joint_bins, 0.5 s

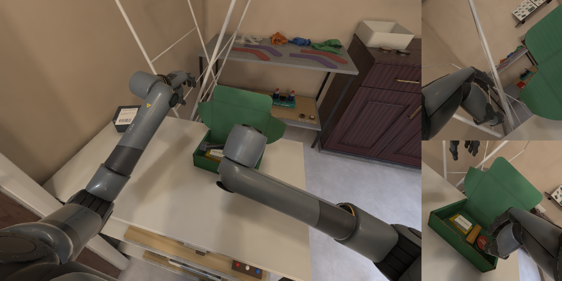R joints 49 25 -63 114 12 -96 77, 528 56 936, 14 0 -99, 99 4 14, 21, tips 17 28 124, 25 65 125, 6 66 125, -14 66 121. L joints 25 30 -3 100 25 -55 11, 717 300 1003, 49 -7 -87, -87 10 -49, 65, tips 17 -6 124, 27 -88 125, 6 -87 125, -16 -88 121. Torso joints 626. Base. Head 17 45. Camera 128 24 1384, 68 21 -70, 29 -96 0

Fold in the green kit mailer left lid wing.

112 131 113 127 109 139 138 45 128 133 127 128 125 128 128 126 128 128 125 128 128 128 128 128 128 128 128 171 128 128 128 128 128 128 128 128 128 128 128 128 128 128 128 128 128 128
